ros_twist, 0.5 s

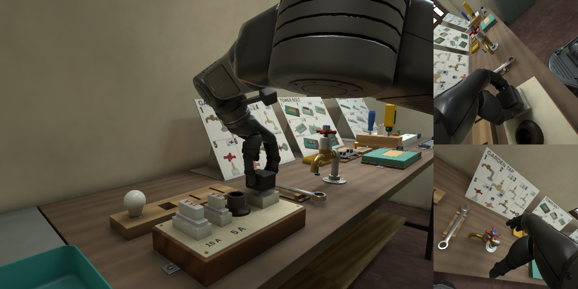R 434 49 299, 0 0 -100, 100 0 0, 96, tips 15 -12 123, 21 106 124, 4 106 125, -13 107 122, -28 104 102. L 420 366 105, -3 -1 -100, -21 98 0, 40, tips 15 -19 124, 24 -74 125, 6 -74 125, -10 -43 56, -22 -41 51. Camera -34 746 276, 85 -50 -17, -51 -86 -1

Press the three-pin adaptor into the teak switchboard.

right_twist: {linear: {x: -0.003, y: 0.000, z: 0.001}, angular: {x: 0.00, y: 0.00, z: 0.00}}
right_gripper: {position: 0.096}
right_thumb: {thumb_x: 0.000, thumb_y: 0.000, thumb_z: 0.000}
right_index: {index_x: 0.000, index_y: 0.000, index_z: 0.000}
right_middle: {middle_x: 0.000, middle_y: 0.000, middle_z: 0.000}
right_ring: {ring_x: 0.000, ring_y: 0.000, ring_z: 0.000}
right_little: {little_x: 0.000, little_y: 0.000, little_z: 0.000}
left_twist: {linear: {x: -0.002, y: 0.001, z: -0.029}, angular: {x: 0.00, y: 0.00, z: 0.00}}
left_gripper: {position: 0.025}
left_thumb: {thumb_x: 0.000, thumb_y: 0.000, thumb_z: 0.000}
left_index: {index_x: 0.000, index_y: 0.000, index_z: 0.000}
left_middle: {middle_x: 0.000, middle_y: 0.000, middle_z: 0.000}
left_ring: {ring_x: 0.000, ring_y: 0.000, ring_z: 0.000}
left_little: {little_x: 0.000, little_y: 0.000, little_z: 0.000}
